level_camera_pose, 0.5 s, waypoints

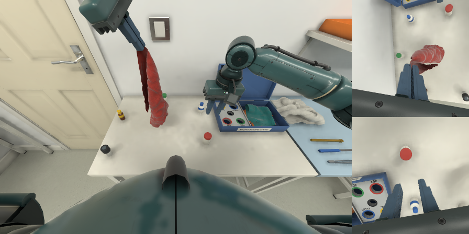R 142 318 319, -7 100 5, -100 -7 -7, 29. L -99 106 360, 34 88 34, -27 43 -86, 2. Base. Head 0 48. Camera 492, 0 74 67, 100 0 0
R535579330493600505400493493029 L475527340534588534473543414002 B500500500 E500500

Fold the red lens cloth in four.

R533578330473594520407479471029 L475526340533589533450546427000 E499500
